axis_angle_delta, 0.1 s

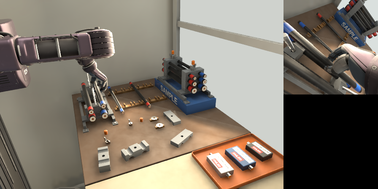R 376 99 102, -28 0 -96, 96 1 -28, 16, tips 13 23 104, 19 52 105, 6 52 105, -8 34 48, -18 34 44. Base. Camera 284 -857 529, 28 85 -44, 94 -34 -7

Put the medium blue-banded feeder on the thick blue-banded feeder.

position: -0.1 0.0 -0.9; rotation: -0.99 -0.14 -0.01 0.6; gripper: 0.2; thumb: 0.2 2.2 -0.7; index: -0.1 -1.1 -0.4; middle: -0.1 -1.1 -0.5; ring: 0.0 0.0 0.0; little: 0.0 0.0 0.0
base: 0.0 0.0 0.0
